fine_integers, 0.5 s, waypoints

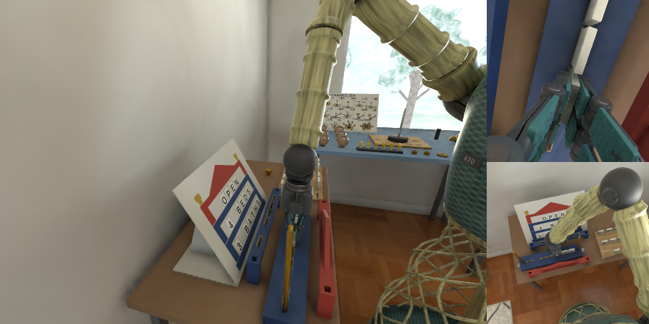R 601 11 53, -1 -1 -100, -99 16 0, 7. Camera 670 581 515, 13 -91 -39, -99 -13 -2
60106,1062,5306,20320,-23811,78,707

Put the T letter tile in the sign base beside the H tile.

60110,1038,4245,20395,-23893,135,28
